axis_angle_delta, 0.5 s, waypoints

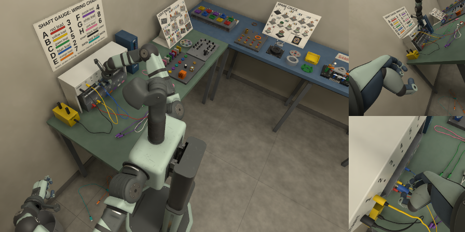R 597 -315 1077, 56 51 -66, -12 -73 -67, 4, tips 15 27 90, 16 48 92, 5 38 52, -9 36 47. L 392 302 1100, 5 -41 -91, -67 67 -33, 14, tips 14 -21 90, 14 -58 92, 5 -37 62, -8 -34 56. Base. Camera -157 462 2106, 19 -59 -79, -91 -40 8

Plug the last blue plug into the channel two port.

right position: 2.9 -0.1 0.0; rotation: 0.15 0.91 0.38 4.5; gripper: 0.0; thumb: 0.1 0.7 -0.3; index: 0.1 -0.8 -0.4; middle: 0.0 0.0 0.0; ring: 0.0 0.0 0.0
left position: 0.0 0.1 0.0; rotation: 0.26 0.14 0.95 0.8; gripper: 1.3; thumb: 0.0 0.0 0.0; index: 0.0 0.0 0.0; middle: 0.0 0.0 0.0; ring: 0.0 0.0 0.0
base: 0.0 0.0 0.0
